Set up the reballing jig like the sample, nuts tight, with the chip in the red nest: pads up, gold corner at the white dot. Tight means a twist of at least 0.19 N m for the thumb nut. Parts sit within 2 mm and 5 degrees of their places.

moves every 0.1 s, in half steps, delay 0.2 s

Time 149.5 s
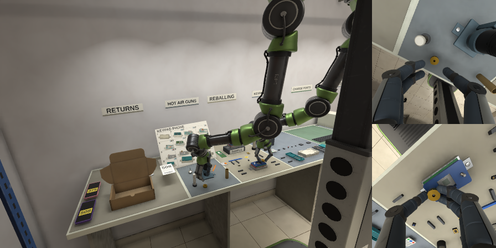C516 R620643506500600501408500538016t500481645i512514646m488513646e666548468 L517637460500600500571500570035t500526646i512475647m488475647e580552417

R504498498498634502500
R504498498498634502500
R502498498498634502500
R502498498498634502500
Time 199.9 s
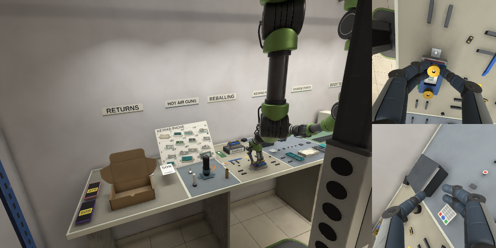C516 R671628564487565575581550470032t500475645i512524646m488524646e689552445 L604643501500600499469500595016t500518645i512485646m488485646e583552410

Lt500502500i500498500m500498500
Lt500503500i500497500m500496500
Lt500504500i500496500m500495500
Li500495500m500495500
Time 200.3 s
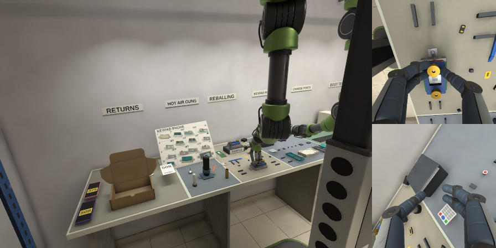C516 R671628564487565575581550470032t500475645i512524646m488524646e689552445 L604643502500600500487500599020t500520645i512483646m488483647e582552409

Lm500496500
Li500497500m500497500
hold
L500498498500496500500
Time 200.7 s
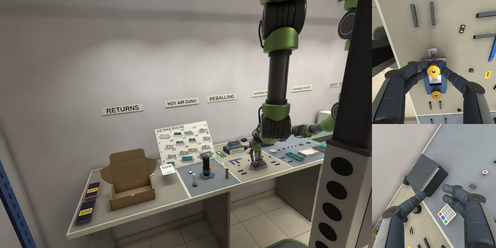C516 R671628564487565575581550470032t500475645i512524646m488524646e689552445 L604643502500600500487500599029t500524645i512478646m488478647e583552409

L500498498500472500500i500499500
L500498498500442500500
L500500498500412500500
L500498500500392502500t500501500
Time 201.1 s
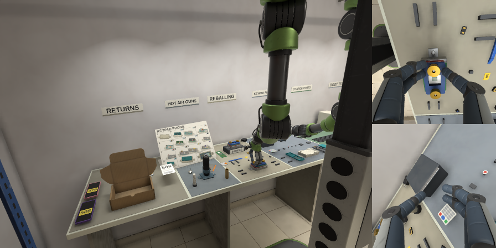C516 R671628564487565575581550470032t500475645i512524646m488524646e689552445 L604643501500600500474500597030t500524645i512477646m488477647e583552410

L500498500500376502500
L500498500502366502500
L502498500502362502500
L502498500500360502500
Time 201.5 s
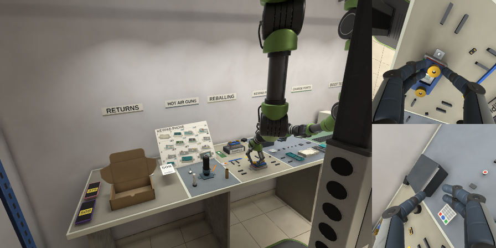C516 R671628564487565575581550470032t500475645i512524646m488524646e689552445 L604643501500600500421501561031t500524645i512477647m488477647e586552418

L500498500500360502500
L500498500500358500500
L500498498500358500500
L500498498498358500500
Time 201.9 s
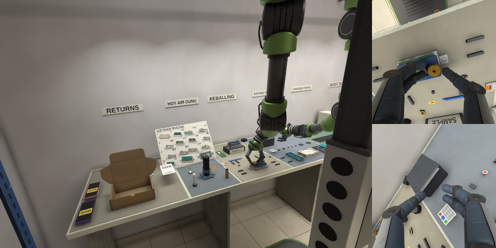C516 R671628564487565575581550470032t500475645i512524646m488524646e689552445 L604643502500600501401500486031t500525645i512477646m488477647e591551431

L498498498498360500500
L498498498498360500500
L498498498500360500500
L498498496500360500500
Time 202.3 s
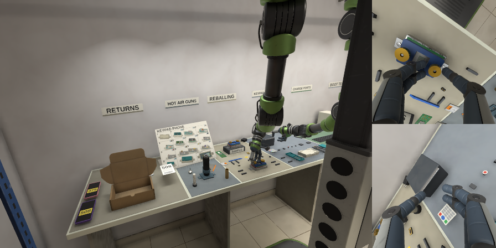C516 R671628564487565575581550470032t500475645i512524646m488524646e689552445 L604643502500600501441500419031t500525645i512477646m488477647e593548442

L498498498500360500500
L498498496500360498500
L500498498500360498500
L500498498500358498500
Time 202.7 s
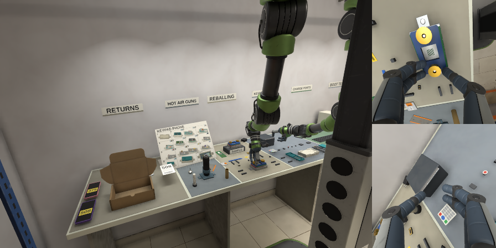C516 R671628564487565575581550470032t500475645i512524646m488524646e689552445 L604643502499600501517501401031t500525645i512477646m488477647e589548442

L500498496500358498500
L500498496500358500500
L500498496500360500500
L500498496500360500500
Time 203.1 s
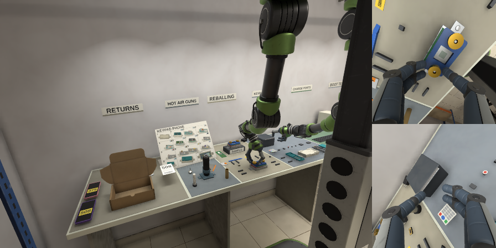C516 R671628564487565575581550470032t500475645i512524646m488524646e689552445 L604643502499600500583501444031t500525645i512477646m488477647e586550433

L500500496502360500500
L500500496502360500500
L500500496502366500500
L502498498504374500500
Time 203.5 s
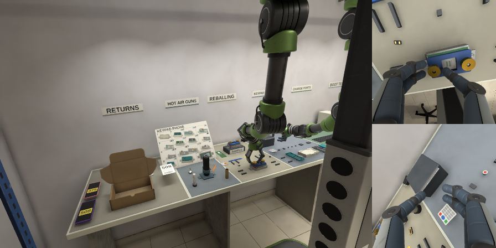C516 R671628564487565575581550470032t500475645i512524646m488524646e689552445 L604643502499600499598501520031t500525645i512477646m488477647e585552419

L502498498504388500500
L502498498504402500500t500496500i500504500m500504500
L500498498502416500500i500505500m500505500
L502498500502428500500t500495500m500505500
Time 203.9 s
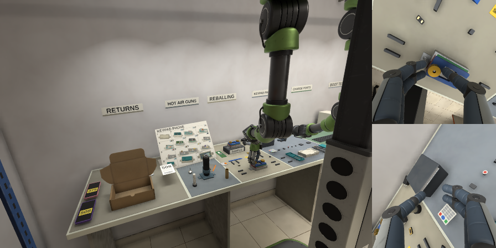C516 R671628564487565575581550470032t500475645i512524646m488524646e689552445 L604643501499600499564501577030t500524645i512477646m488477647e584552410

L502498500502452500500t500495500i500505500m500505500
L502500500502474500500t500501500i500505500m500505500
Li500505500m500505500
Li500505500m500501500
